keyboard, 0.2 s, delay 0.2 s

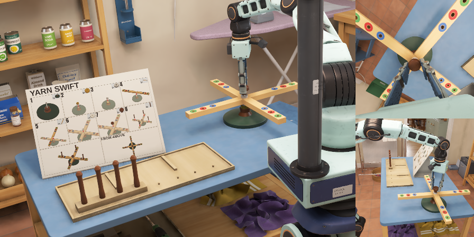R 177 722 1880, 0 100 1, -20 1 -98, 36. Camera 1677, -4 40 91, 100 9 0

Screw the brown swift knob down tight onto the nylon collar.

> e24 x36
